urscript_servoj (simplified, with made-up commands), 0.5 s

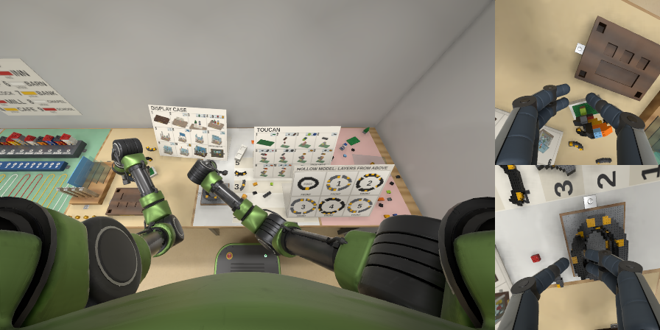R joints -52 21 82 -32 -79 -125, 465 176 78, -2 0 -100, -100 7 2, 24, tips 0 -21 146, 12 20 147, -12 20 147. L joints 30 13 101 -39 -100 -117, 451 515 132, 0 -1 -100, -27 96 -1, 23, tips 0 21 145, 12 -19 146, -12 -20 147. Torso joints 664. Base. Head 0 59. Camera 101 3 854, 51 0 -86, 0 -100 0
right: servoj([-0.9000, 0.3587, 1.4261, -0.5532, -1.3846, -2.1819])
right: rq_move(207)
right: set_thumb([0.000, -0.021, 0.146])
right: set_index([0.012, 0.020, 0.147])
right: set_middle([-0.012, 0.020, 0.147])
left: servoj([0.5268, 0.2305, 1.7678, -0.6791, -1.7466, -2.0346])
left: rq_move(208)
left: set_thumb([0.000, 0.021, 0.145])
left: set_index([0.012, -0.019, 0.146])
left: set_middle([-0.012, -0.020, 0.147])
set_torso([0.664])
set_base([0.000, 0.000, 0.0000])
set_head([0.0007, 1.0297])

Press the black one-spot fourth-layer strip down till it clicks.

right: servoj([-0.8865, 0.3792, 1.4031, -0.5486, -1.3757, -2.1918])
left: set_thumb([0.000, 0.022, 0.145])
left: set_index([0.012, -0.020, 0.147])
set_base([0.000, 0.000, -0.0001])
